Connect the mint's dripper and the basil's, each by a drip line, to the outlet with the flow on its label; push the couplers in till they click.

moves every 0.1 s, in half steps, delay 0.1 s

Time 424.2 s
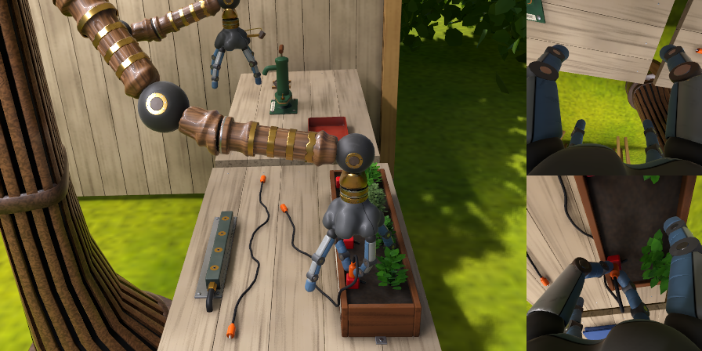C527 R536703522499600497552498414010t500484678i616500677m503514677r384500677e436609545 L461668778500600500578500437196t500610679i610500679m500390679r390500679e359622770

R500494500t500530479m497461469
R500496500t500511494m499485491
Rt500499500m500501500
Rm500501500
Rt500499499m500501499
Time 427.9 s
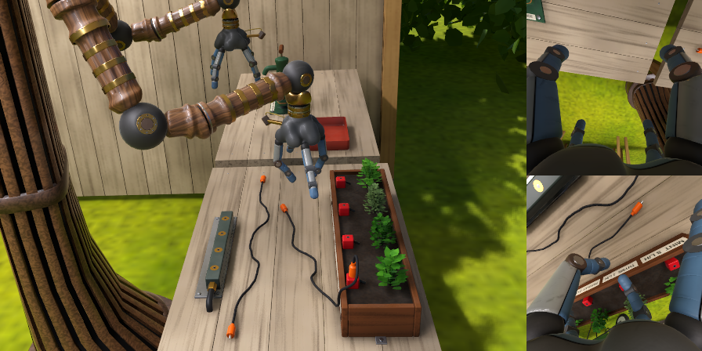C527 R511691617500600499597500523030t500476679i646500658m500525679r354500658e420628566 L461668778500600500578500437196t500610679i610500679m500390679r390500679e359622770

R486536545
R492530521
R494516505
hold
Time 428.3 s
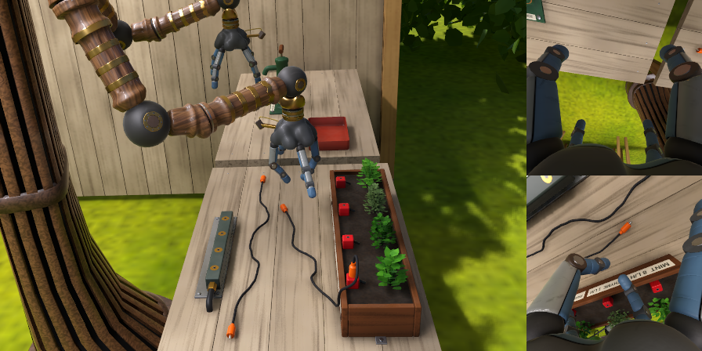C527 R508698627500600500596500527030t500476679i646500658m500525679r354500658e420629570 L461668778500600500578500437196t500610679i610500679m500390679r390500679e359622770

hold
hold
R500498500
hold
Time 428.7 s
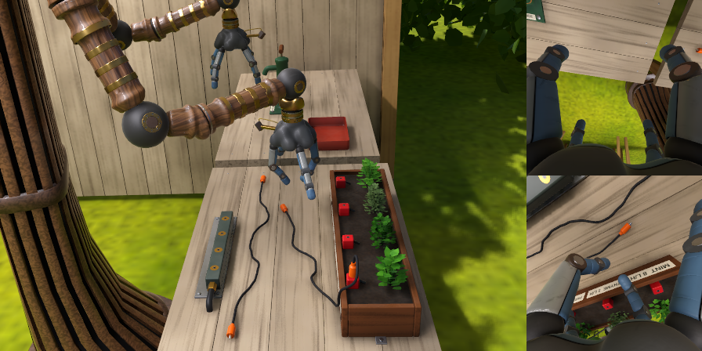C527 R508698626500600500596500526030t500476679i646500658m500525679r354500658e420629570 L460668778500600500578500437196t500610679i610500679m500390679r390500679e359622770

R493502513
R483508532500502500500
R475512554500504500500
R470516571500508500500e511502529
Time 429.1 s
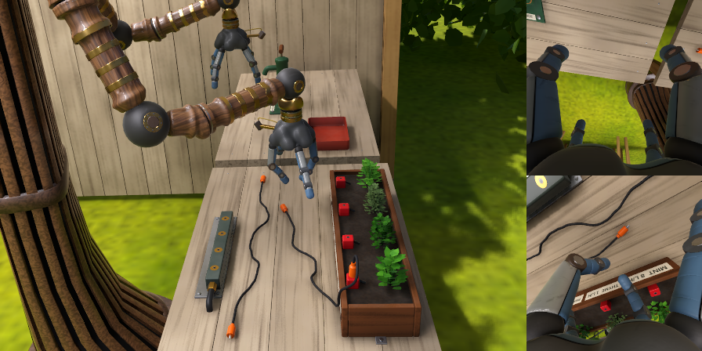C527 R506699632500600500597500525030t500476679i646500658m500525679r354500658e420630573 L461668778500600500578500437196t500610679i610500679m500390679r390500679e359622770

R465520583500516500500e511502535
R462522592500520500500e508504545
R458524596500522500500e508502549
R458524596500522500500e512500549
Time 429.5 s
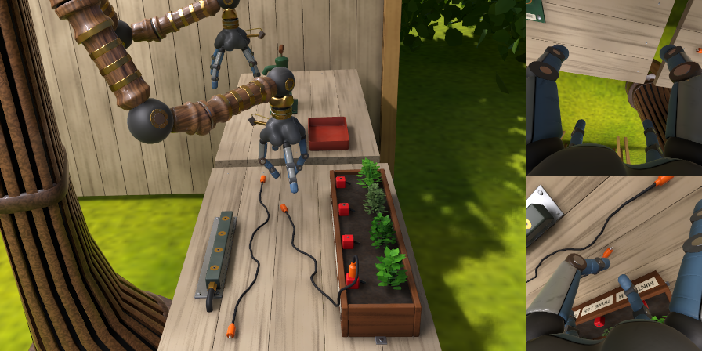C527 R499704651499600500599501513030t500476679i646500658m500525679r354500658e421630583 L461668778500600500578500437196t500610679i610500679m500390679r390500679e359622770

R460522596502522498500e516496549
R460522596502524498500e518494549
R460526594502522500500e521492552
R462528592502518500500e523490554
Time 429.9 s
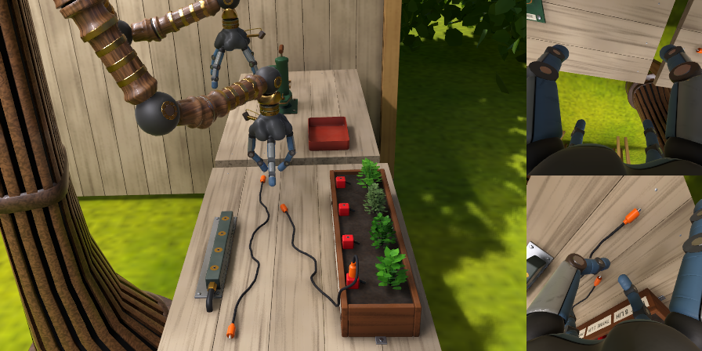C527 R490710673500600499600500494030t500476679i646500658m500525679r354500658e425629594 L460668778500600500578500437196t500610679i610500679m500390679r390500679e359622770

R467534579502510498500e521488550
R473540561502506498500e518488543
R485542533
R495538510
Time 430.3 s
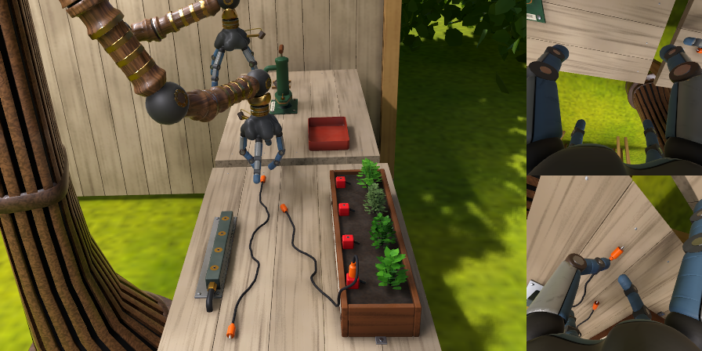C527 R483719690500600498599500486030t500476679i646500658m500525679r354500658e429627604 L461668778500600500578500437196t500610679i610500679m500390679r390500679e359622770

R500522498
R500506496
hold
hold
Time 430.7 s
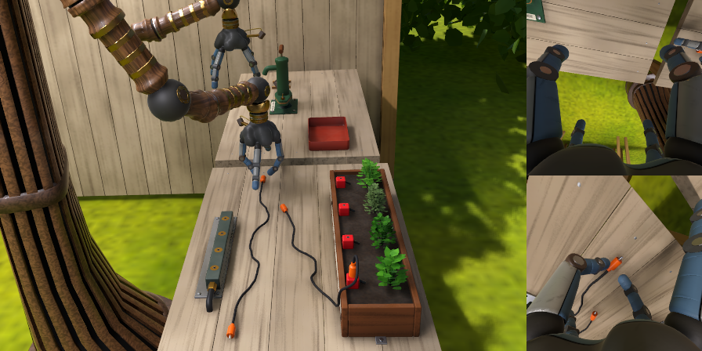C527 R483723691500600499599500486030t500476679i646500658m500525679r354500658e428627605 L461668778500600500578500437196t500610679i610500679m500390679r390500679e359622770

hold
hold
hold
R499498494
hold
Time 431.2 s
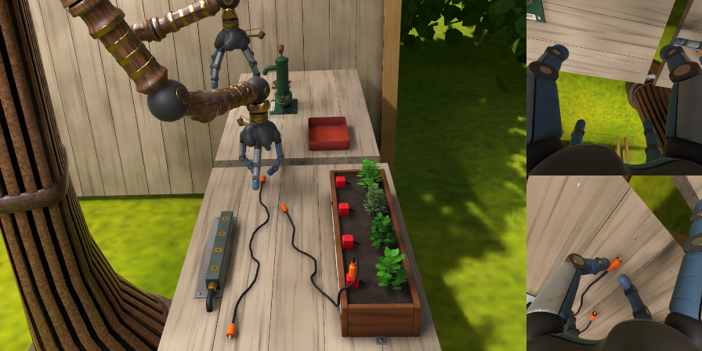C527 R483723690500600500599500486030t500476679i646500658m500525679r354500658e428627605 L460668778500600500578500437196t500610679i610500679m500390679r390500679e359622770

hold
hold
R498510502502496500500
R496520504502492502500
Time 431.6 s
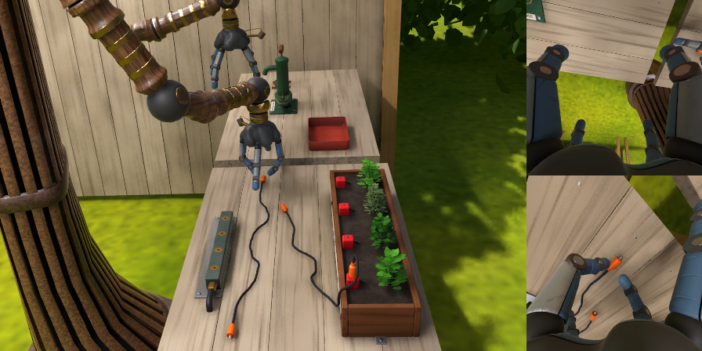C527 R483724691500600500599500488030t500476679i646500658m500525679r354500658e428627605 L460668778500600500578500437196t500610679i610500679m500390679r390500679e359622770

R496520502
R500516500
R500512498
R498508496
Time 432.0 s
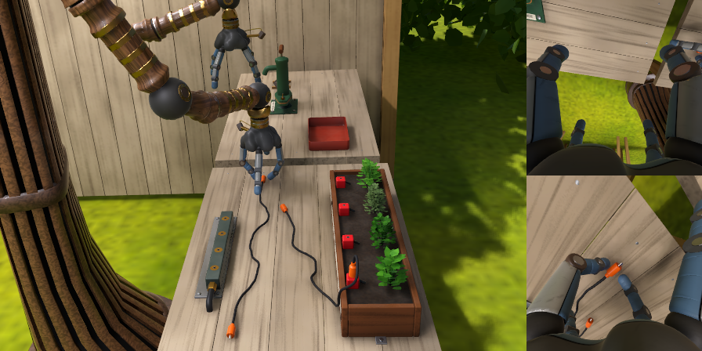C527 R483728691499600500599501490030t500476679i646500658m500525679r354500658e429627607 L461668778500600500578500437196t500610679i610500679m500390679r390500679e359622770

hold
hold
Rt500503500m500498500
Rt500505500m500496500
Rt500505500
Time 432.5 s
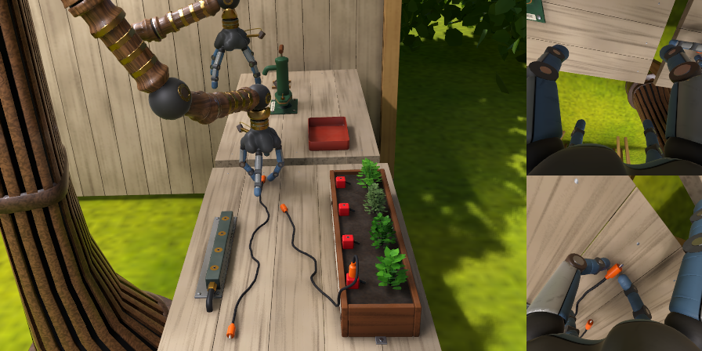C527 R483729691499600500599501490027t500477679i646500658m500524679r354500658e429627607 L460668778500600500578500437196t500610679i610500679m500390679r390500679e359622770

Rt500505500m500495500
Rt500505500m500495500
Rt500505500m500495500
Rt500505500m500495500
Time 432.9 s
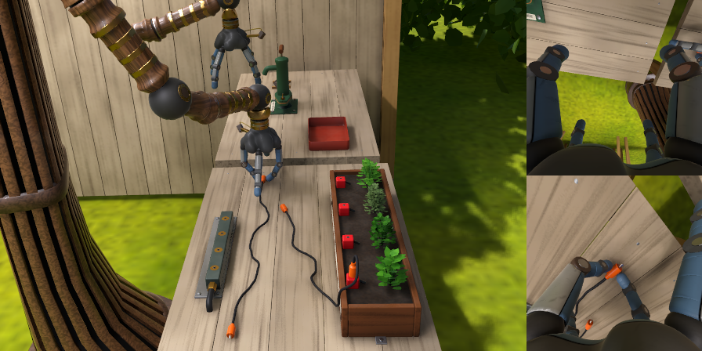C527 R483729691499600500599501490015t500484679i646500658m500518679r354500658e429627607 L460668778500600500578500437196t500610679i610500679m500390679r390500679e359622770

Rt500501499m500498499
Rt500504497i497500503m500493496r504500503
Ri492500506m500492495r507500506
Rt500506497m500492496r508500506
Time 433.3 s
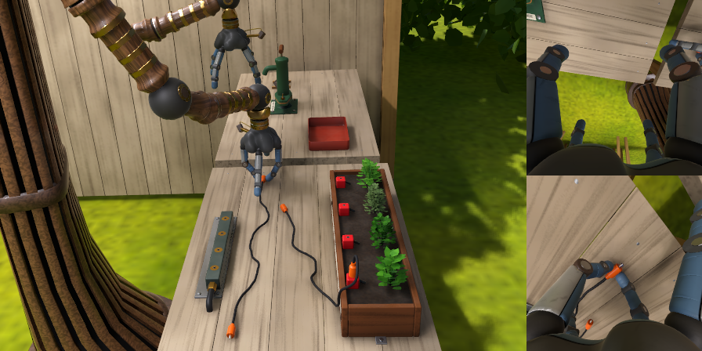C527 R483729691499600500599501490013t500485679i643500660m500517679r358500660e429627607 L460668778500600500578500437196t500610679i610500679m500390679r390500679e359622770

Ri492500506r508500506
Ri492500506r508500506
Ri492500505r508500505
Ri492500505r508500505
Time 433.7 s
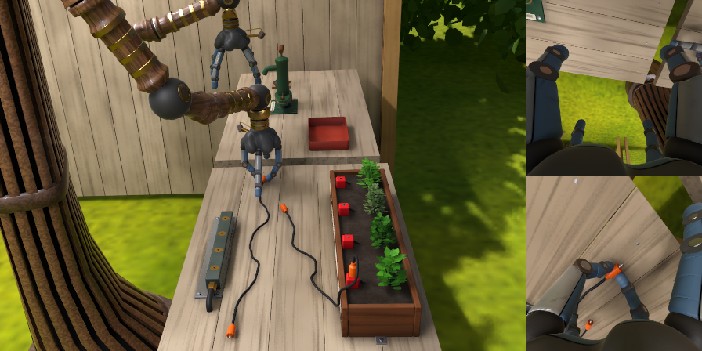C527 R483729691499600500599501490013t500485679i634500667m500517679r366500667e429627607 L460668778500600500578500437196t500610679i610500679m500390679r390500679e359622770

R500496498i492500505r508500505
R498478496i493500504r507500504
R497458490i493500504r507500504
R491444469500504500500
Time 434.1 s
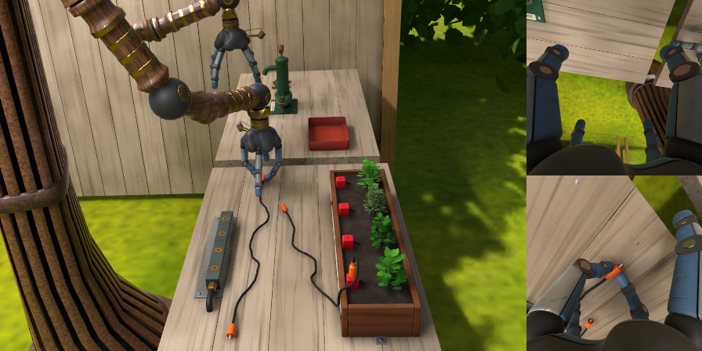C527 R483726691499600501599501490013t500485679i624500673m500517679r375500672e428628605 L461668778500600500578500437196t500610679i610500679m500390679r390500679e359622770

R483440443500510500500e460522451
R477456420498530500500
R474474406498550500500
R471484404498560500500
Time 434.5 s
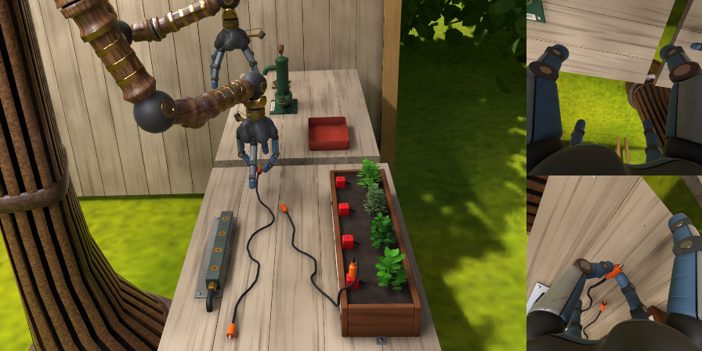C527 R479715678500600501596500473013t500485679i621500674m500517679r378500674e411635595 L460668778500600500578500437196t500610679i610500679m500390679r390500679e359622770

R472488408498566500500
R474492412498570500500
R474492416496570500500
R474492416496570502500 L500498498
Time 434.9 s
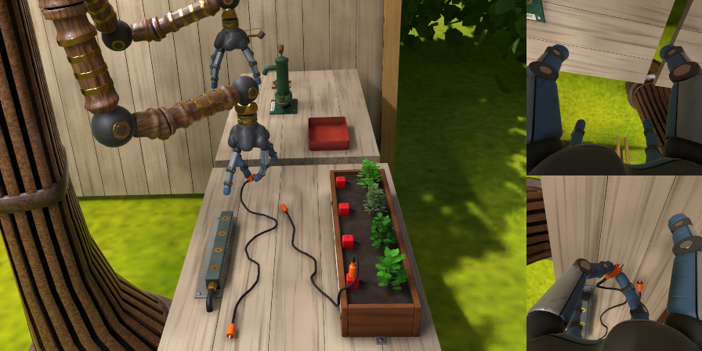C527 R474712658500600502571501430013t500485679i621500674m500517679r379500674e384640601 L460668778500600500578500437196t500610679i610500679m500390679r390500679e359622770

R474492414496570500500
R474492410496570500500e426494551
R473490404498570500500
R473492400498562500500
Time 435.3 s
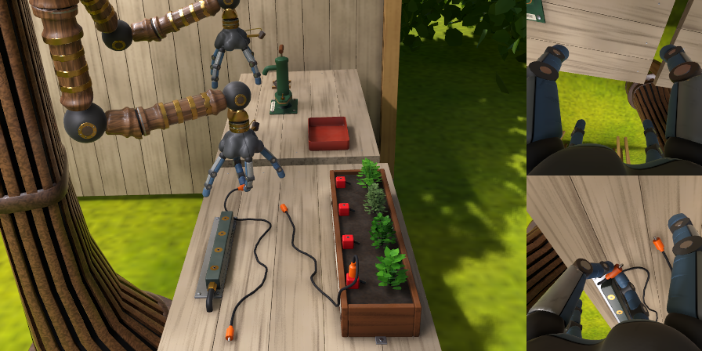C527 R469710639500600502525502403013t500485679i621500674m500517679r379500674e366639612 L461668778500600500578500437196t500610679i610500679m500390679r390500679e359622770

R471496402496548500500
R477508424496528502500
R486520451498512502500
R492520473
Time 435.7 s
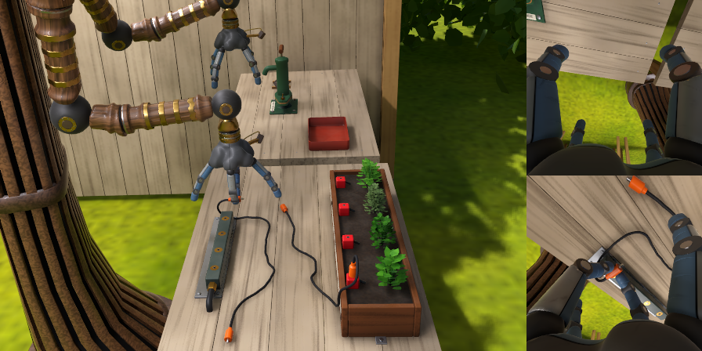C527 R464710621500600501495501400013t500485679i621500674m500517679r379500674e360637618 L460668778500600500578500437196t500610679i610500679m500390679r390500679e359622770

hold
hold
Rt500504498m501491496
hold
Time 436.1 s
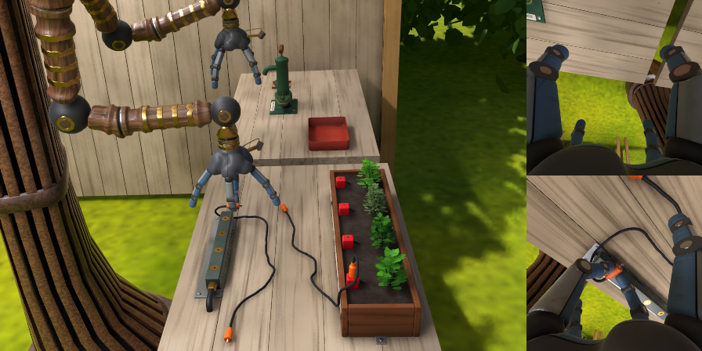C527 R464712619500600500494500400013t500485679i621500674m500517679r379500674e359637618 L461668778500600500578500437196t500610679i610500679m500390679r390500679e359622770

R498510498
R498526498498498500500
R500530498
R498524498
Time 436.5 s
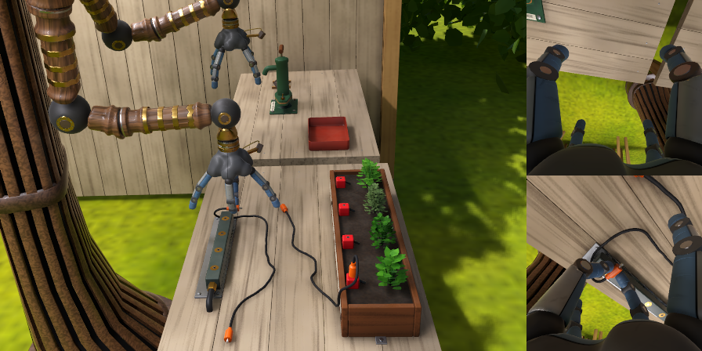C527 R463716619500600499495499400012t500485679i621500674m500517679r379500674e360637617 L461668778500600500578500437196t500610679i610500679m500390679r390500679e359622770

R500518498
R502514498
R502512498
R502512498
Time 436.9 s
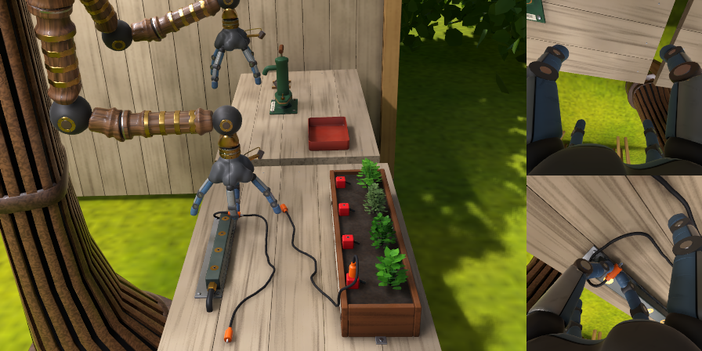C527 R464720619500600499495499400012t500485679i621500674m501517679r379500674e361637617 L461668778500600500578500437196t500610679i610500679m500390679r390500679e359622770

R500512498m498492495
R498512498
R496512498
R494510499
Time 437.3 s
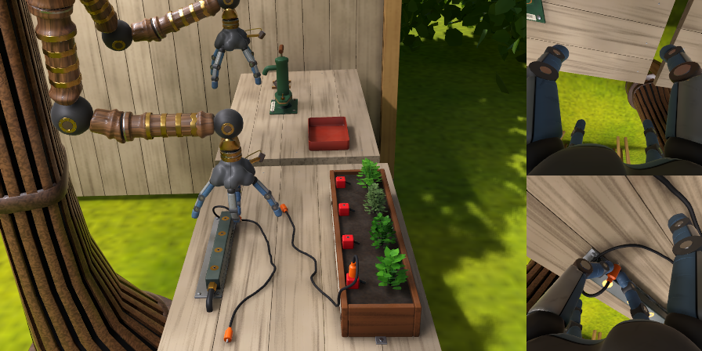C527 R464722619500600499495499400013t500485679i621500674m501517678r379500674e361638616 L461668778500600500578500437196t500610679i610500679m500390679r390500679e359622770

R490508499
R488506497
R488502497
R486500499
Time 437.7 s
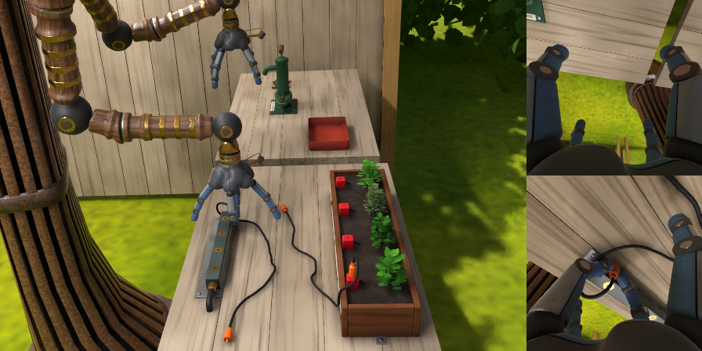C527 R463724619500600499495499400013t500484679i621500674m501517678r379500674e360637617 L461668778500600500578500437196t500610679i610500679m500390679r390500679e359622770

Rm497493497
hold
hold
hold
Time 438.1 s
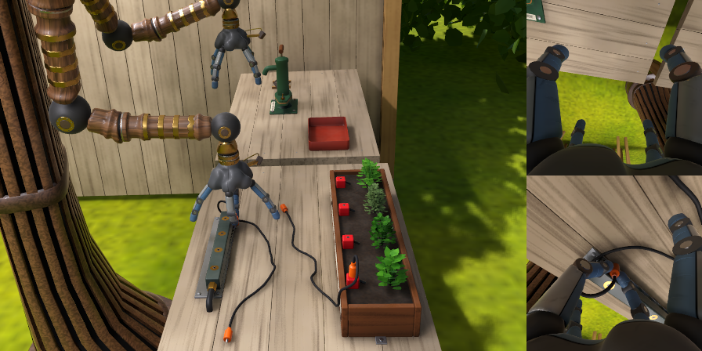C527 R463724619501600499494499400014t500484679i621500674m501517679r379500674e359637617 L461668778500600500578500437196t500610679i610500679m500390679r390500679e359622770

Rt501508496i501500499m496490495r499500500
Rt501515492i503500499m496481489r498500499
R498500498t501521487i501500500m496472482r499500500
R506498497t501521487i497500501m496472481r503500501
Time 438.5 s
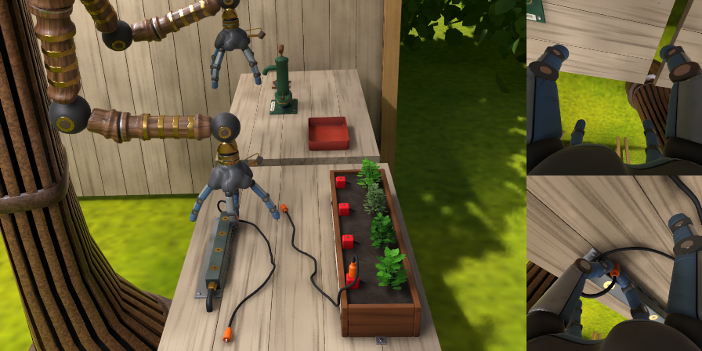C527 R463724619500600499494499400012t500485679i623500673m501517678r377500674e360637617 L461668778500600500578500437196t500610679i610500679m500390679r390500679e359622770

R510492497t501520487i496500502r505500502
R514484497t501520487i496500502r505500502
R514476497t501520488i496500502m501472482r504500502
R512472497
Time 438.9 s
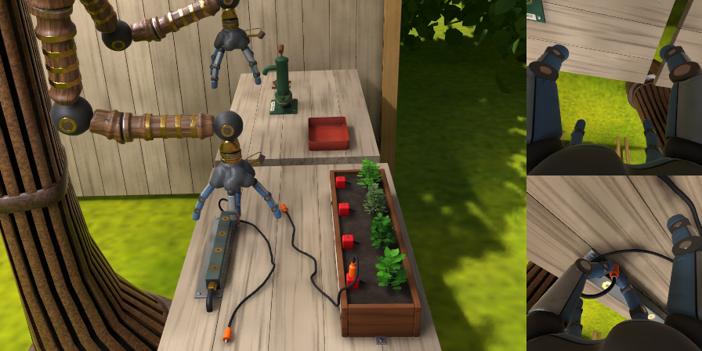C527 R465722619500600499495499400011t500486679i619500676m497516678r382500676e362638615 L460668778500600500578500437196t500610679i610500679m500390679r390500679e359622770

R510472499
R506476497
R504486498
R500494498
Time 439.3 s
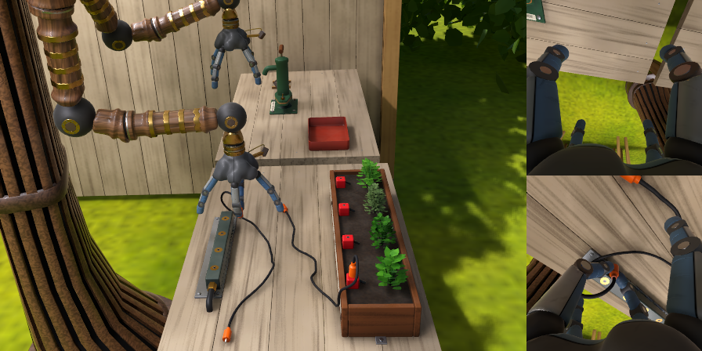C527 R468716619500600499495499400011t500486679i616500677m498516678r384500677e363638614 L461668778500600500578500437196t500610679i610500679m500390679r390500679e359622770

hold
hold
hold
hold
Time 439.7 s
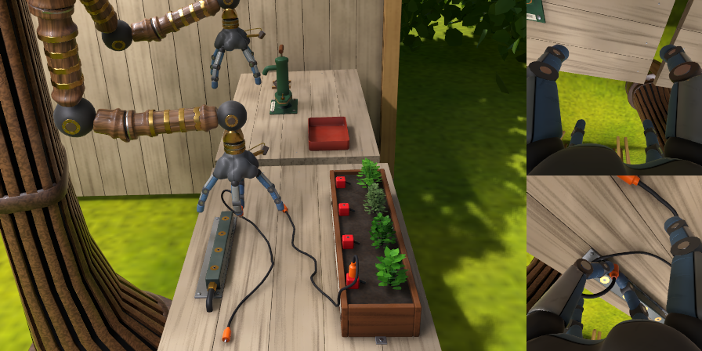C527 R467716619500600499495499400011t500486679i616500677m498516678r384500677e363638614 L461668778500600500578500437196t500610679i610500679m500390679r390500679e359622770

hold
Rt500520487i499500500m502472481
hold
hold
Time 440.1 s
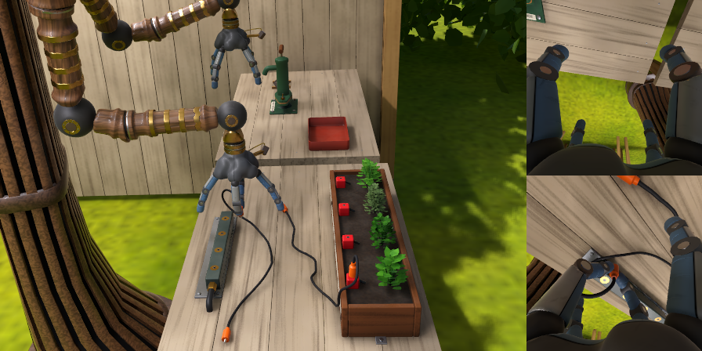C527 R467716619500600499495499400011t500486679i616500677m498516678r384500677e363638614 L461668778500600500578500437196t500610679i610500679m500390679r390500679e359622770

hold
hold
Rm503472482
hold
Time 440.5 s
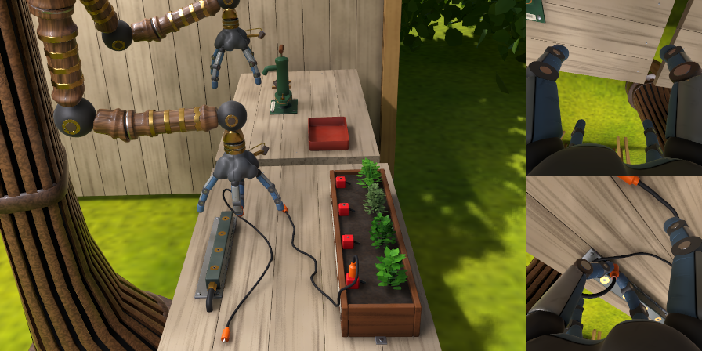C527 R467716619500600499495499400011t500486679i615500677m498516678r384500677e363638614 L461668778500600500578500437196t500610679i610500679m500390679r390500679e359622770

hold
hold
hold
R504478498e506500503
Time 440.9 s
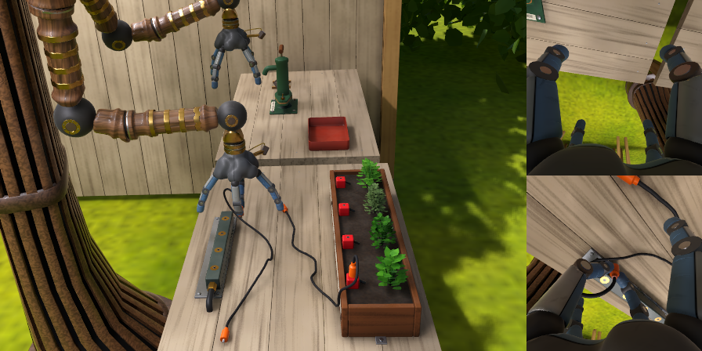C527 R467716619500600499495499400011t500486679i615500677m500517678r384500677e363638614 L461668778500600500578500437196t500610679i610500679m500390679r390500679e359622770

R510456501
R531446507502498500500
R553444513502494500500
R566452518500490500500
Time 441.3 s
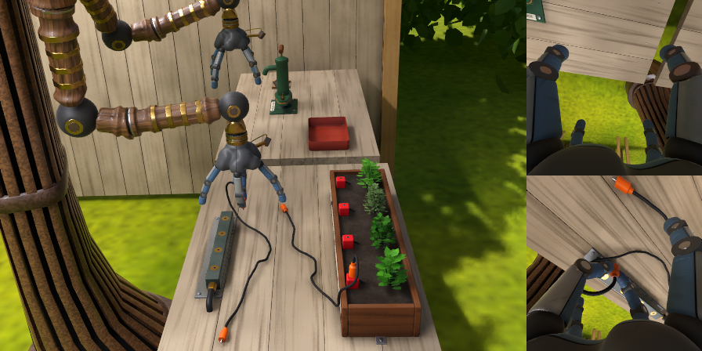C527 R473706621500600500496500400011t500486679i615500677m500517678r384500677e371640610 L460668778500600500578500437196t500610679i610500679m500390679r390500679e359622770

R572460520500486500500
R572464518502484502500
R572464518502482502500
R572464520502480500500e616478421
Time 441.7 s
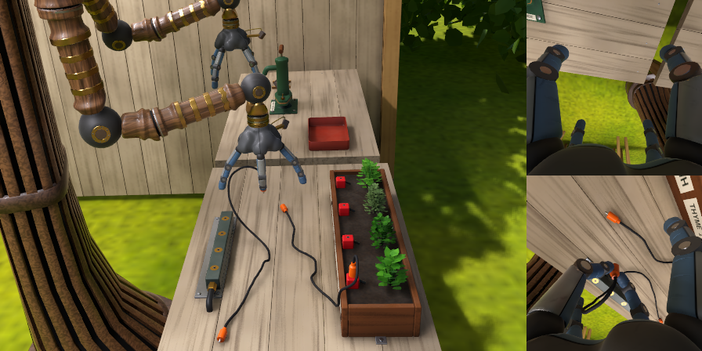C527 R489698625500600499507499400011t500486679i615500677m501517678r384500677e393639592 L461668778500600500578500437196t500610679i610500679m500390679r390500679e359622770

R574464522502478500500e618468431
R580462521502474500500e622460447
R587458524504472502500e625452463
R593454526504472502500e626442477
